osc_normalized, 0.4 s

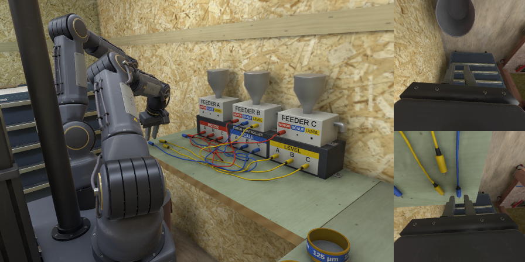R 381 340 820, -1 42 -91, -100 -3 0, 22. L 375 554 909, 3 42 -90, -100 7 -1, 22. Base. Camera -126 -678 1180, 56 77 -30, 80 -60 -5

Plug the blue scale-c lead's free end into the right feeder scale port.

[0.002, 0.001, -0.104, 0.000, 0.005, -0.052, 0.61, 0.000, 0.000, 0.000, 0.000, 0.000, 0.000, 0.60, 0.000, 0.000, 0.000]
